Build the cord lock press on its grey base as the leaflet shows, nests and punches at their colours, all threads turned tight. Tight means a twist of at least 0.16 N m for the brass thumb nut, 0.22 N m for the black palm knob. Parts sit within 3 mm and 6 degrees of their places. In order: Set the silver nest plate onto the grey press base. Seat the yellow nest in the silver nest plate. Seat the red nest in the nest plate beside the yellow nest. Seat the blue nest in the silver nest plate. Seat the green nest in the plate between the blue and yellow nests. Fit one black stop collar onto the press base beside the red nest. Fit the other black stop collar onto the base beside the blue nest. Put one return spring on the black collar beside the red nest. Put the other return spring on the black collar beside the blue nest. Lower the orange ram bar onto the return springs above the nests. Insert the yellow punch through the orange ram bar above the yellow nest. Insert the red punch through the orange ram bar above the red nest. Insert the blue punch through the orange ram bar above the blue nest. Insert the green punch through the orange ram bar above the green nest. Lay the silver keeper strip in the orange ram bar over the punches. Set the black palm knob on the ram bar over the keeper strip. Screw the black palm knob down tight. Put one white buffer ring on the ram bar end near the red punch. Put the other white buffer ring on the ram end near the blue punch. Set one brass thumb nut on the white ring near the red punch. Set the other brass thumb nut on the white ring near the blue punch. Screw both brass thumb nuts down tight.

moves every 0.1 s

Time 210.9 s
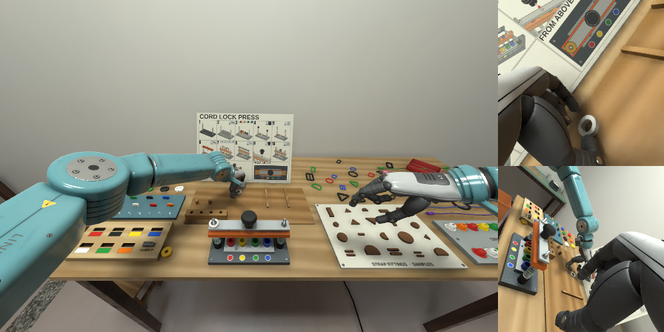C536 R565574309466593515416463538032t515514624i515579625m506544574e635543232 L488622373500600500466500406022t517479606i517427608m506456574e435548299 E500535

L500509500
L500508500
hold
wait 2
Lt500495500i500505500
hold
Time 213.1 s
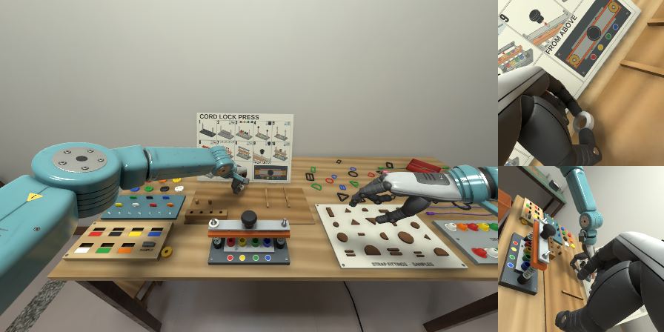C536 R565574309466593515416463538032t515514624i515579625m506544574e635543232 L491614370501600500466500406010t517471607i518436608m506456567e434543299 E500535

L527468473i501508496m500500497
L531474469
L532478466
L531481464m500499498
L528481462
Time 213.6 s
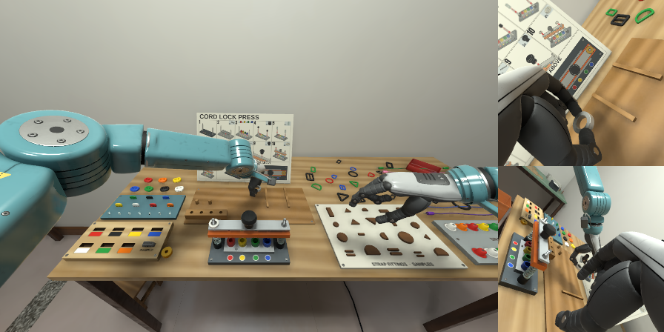C536 R565574309466593515416463538032t515514624i515579625m506544574e635543232 L507601353501600500466501406010t517471607i518436608m506456564e436531298 E500535

L525481460
L522481458
L519481457
L517481456
L515483455e508480494
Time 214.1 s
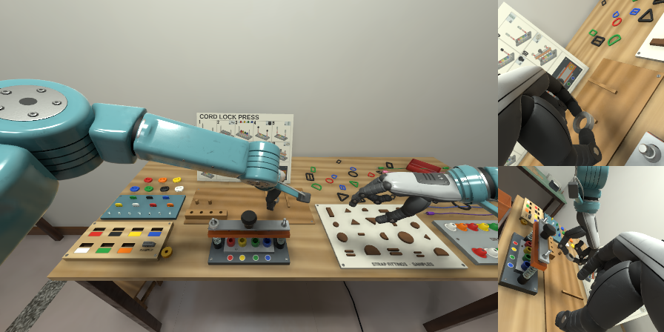C536 R565574309466593515416463538032t515514624i515579625m506544574e635543232 L518591330501600500466501406010t518471607i518436608m506455563e439522296 E500535

L513486455e509480493
L510493462
L507501475
L503506488
L501504497
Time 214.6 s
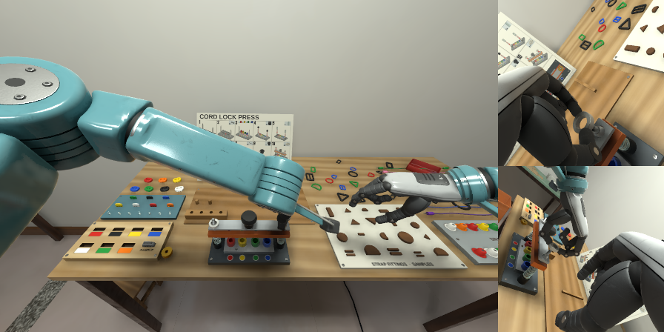C536 R565574309466593515416463538032t515514624i515579625m506544574e635543232 L522590316501600500466500406010t518471607i518436608m506455563e443517294 E500535

hold
hold
L500502500501501501500
L500504500502500501500
L500507499
L500509500
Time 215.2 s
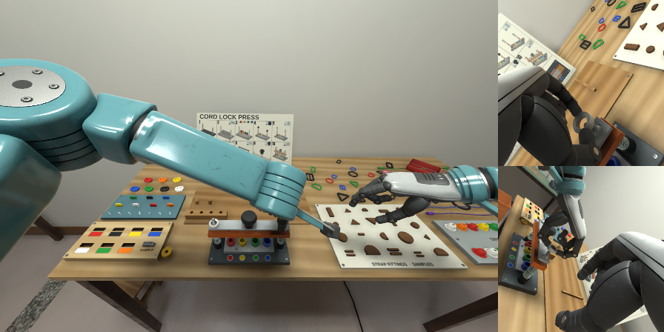C536 R565574309466593515416463538032t515514624i515579625m506544574e635543232 L522591316500600502466502406010t518471607i518436608m506455563e444518294 E500535

L500511500
L500513500
L500512500
L500509500
L500505500
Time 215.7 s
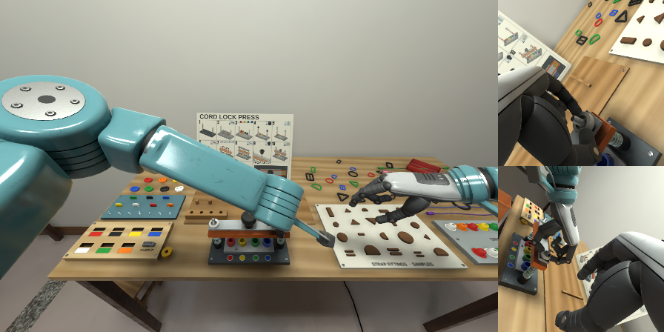C536 R565574309466593515416463538032t515514624i515579625m506544574e635543232 L522597316500600502466501406010t517471607i518436608m506455563e445521295 E500535

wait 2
L500501500t500497499i501504498
Lt500501500i500501500
Li500499500
Lt500502500i500498500
L500500500t500503500i500497500
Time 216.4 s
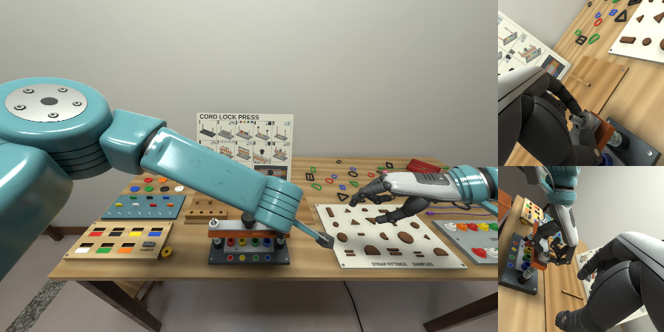C536 R565574309466593515416463538032t515514624i515579625m506544574e635543232 L522597316500600502466502406012t517473606i518435608m506455563e445522296 E500535

L500498500t500503500i500497500e503495498
L500490500t499506500i499493500m500501504
L499481499501502500500t499504500m500501507
L492474498503507499500i499497500m500502507
L483470498505512498500m500500506
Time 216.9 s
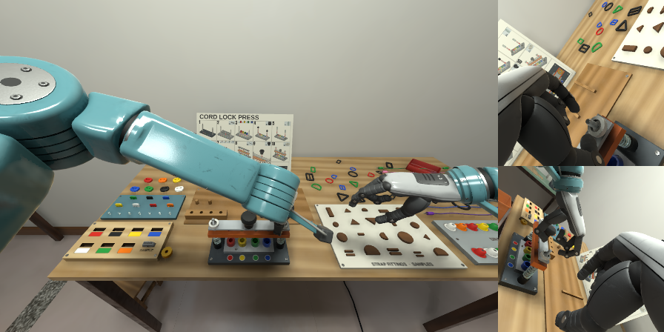C536 R565574310466593515416463538032t515514624i515579625m506544574e635543232 L520589316501600505460505409021t517478607i517428608m506457570e442517294 E500535

L467474497505514497500m500500504
L455480496505514496500t500499500m500499503e437491487
L448487496504512496500e431497482
L446491496504511497500e431502476
L445494496504512497500e432508469
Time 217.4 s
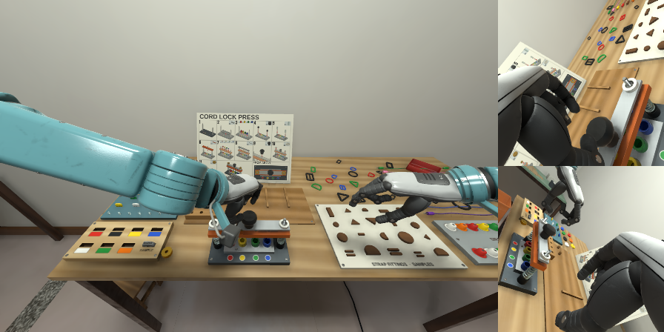C536 R565574309466593515416463538032t515514624i515579625m506544574e635543232 L495580314509599513440516422020t517478607i517429608m506456574e410513286 E500535

L445495496504512497500e432511461
L445496496503512497500e437514454
L445496496503512497500e442515447
L448495496503512496500e450523446
L451495496503511496500e460527448
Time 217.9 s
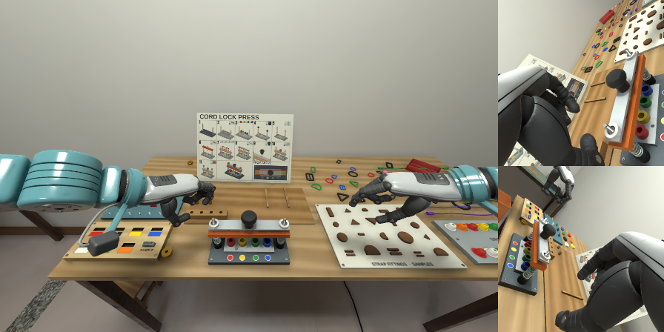C536 R565574309466593515416463538032t515514624i515579625m506544574e635543232 L467578311520597516426525438020t517478607i517429608m506456574e378522261 E500535

L453496498503511496500e468534452
L454496498503511496500e475538455
L452497497502511497500e481534459
L449497496502512497500
L452496496503512496500
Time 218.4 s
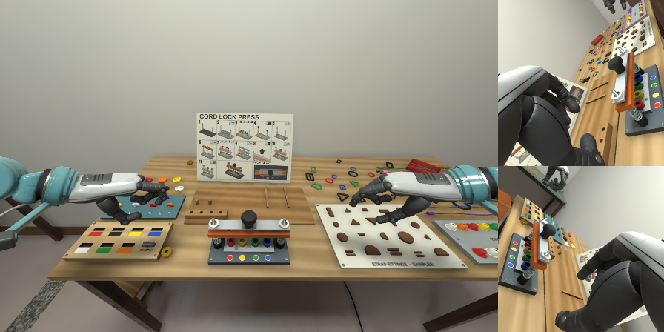C536 R565574309466593515416463538032t515514624i515579625m506544574e635543232 L442575310531594516418535455020t517478607i517429608m506456574e365539237 E500535

L463496497502510496500
L476497498501507498500
L489499499
hold
hold
hold
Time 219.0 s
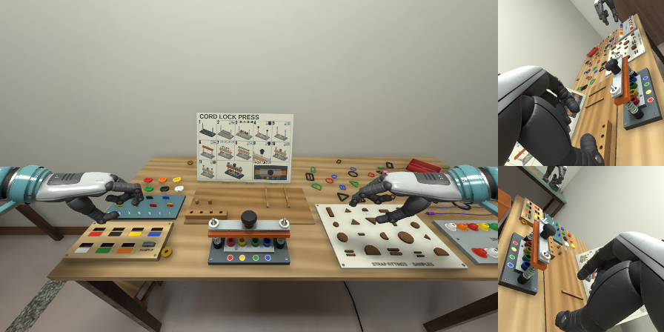C536 R565574309466593515416463538032t515514624i515579625m506544574e635543232 L433574309535593515416538462020t517478607i517429608m506456574e364543231 E500535

B500504496
B500514487
B501526475
B501537465
B502546456
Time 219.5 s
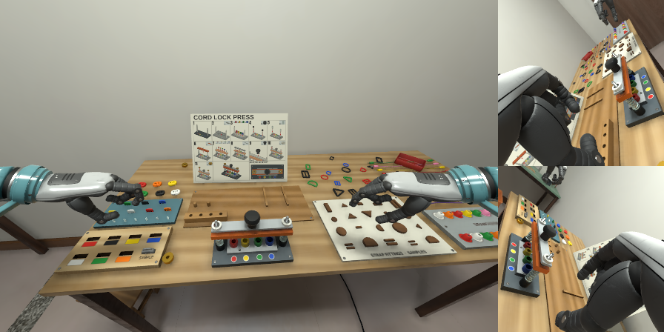C536 R565574309466593515416463538032t515514624i515579625m506544574e637543234 L434574309534593515415538462020t517478607i517429608m506456574e366543229 E500535

B502553449
B503559443
B504563439
B504565438
B504564438
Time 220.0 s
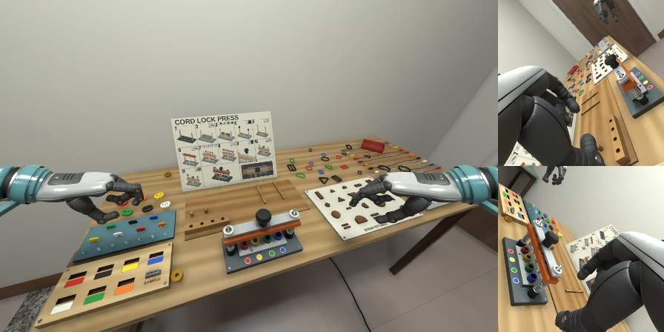C536 R565574309466593515416463538032t515514624i515579625m506544574e635543232 L434574309534593515415538462020t517478607i517429608m506456574e364543232 E500535

B504562440
B503557444
B502551451
B502543459
B502533468
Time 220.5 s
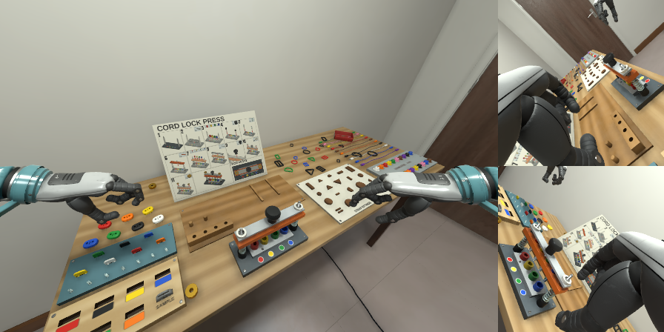C536 R565574309466593516416463538032t515514624i515579625m506544574e637543234 L434574309535593515416538462020t517478607i517429608m506456574e366543230 E500535

B501522478
B500511489
hold
hold
hold
